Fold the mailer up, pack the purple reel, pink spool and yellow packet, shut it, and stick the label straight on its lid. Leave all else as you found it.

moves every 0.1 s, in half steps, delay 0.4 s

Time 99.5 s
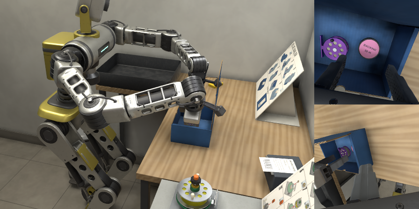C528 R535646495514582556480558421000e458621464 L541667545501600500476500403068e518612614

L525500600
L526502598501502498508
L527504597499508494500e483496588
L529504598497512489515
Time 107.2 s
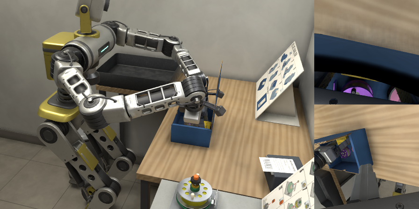C528 R535646495514582556480557421000e458621464 L555691558521598495475500403086e520624627

R502498501498496499510 L483400508502502501488e505444515
R506494506493478493507 L486404519500512504500
R510486511485458486509 L490410536499526509479
R514482516482450484500 L497422555498540515500
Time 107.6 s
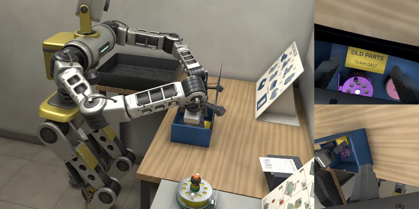C528 R535646495514582556480557421000e458621464 L554682558522597494475500403086e521620629

R515484514481448486508 L502434565498550518484
R513484513481448486500 L507444565498556518500
R513484513482450484504e529472525 L510450560501556514494
R514484511482450484500 L516456550502558508500
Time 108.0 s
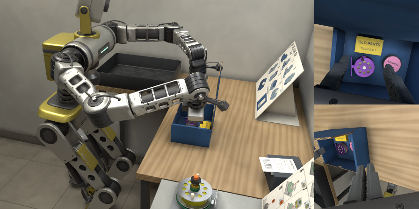C528 R536645496510584553496554416004e462620466 L551660562518598492466499406053e521610636

R515484509482450484504 L522462540501560503500
R517484511482448484500 L526470530501558498500
R517482511482448484504 L529474525501558494500
R516482512482450484500 L530474521501560494500
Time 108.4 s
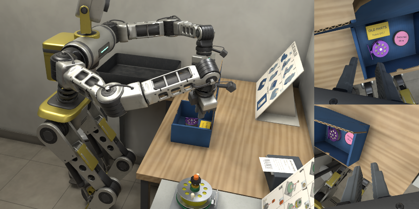C528 R539641499501591543536539415016e470614472 L552647576502599487432491427031e520606647

R516484512482450484504 L532476520500558493500e499482490
R520486513482448484500 L534478517501558491500e498480487
R526490519481450486500 L538484511501558491500
R537504532484460488500 L545498500500548493500
